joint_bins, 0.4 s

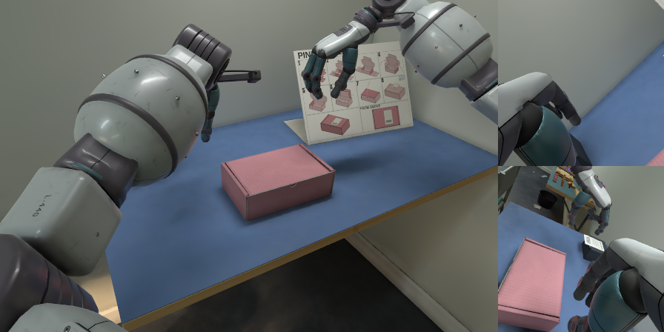R joints 100 31 -33 70 83 -93 -42, 889 -210 234, 2 8 -100, 33 94 8, 24, tips 21 36 153, 30 80 155, 6 80 154. L joints 109 35 -67 88 47 -64 36, 954 104 198, 25 0 -97, -93 27 -24, 53, tips 22 -5 153, 22 -102 155, 9 -55 93. Torso joints 361. Base. Camera 252 357 541, 74 -40 -54, -47 -88 0

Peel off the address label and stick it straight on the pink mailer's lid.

128 128 133 113 127 138 121 53 128 128 128 128 128 128 128 128 128 105 148 135 143 64 161 176 63 128 118 128 129 139 128 128 128 128 128 128 128 128
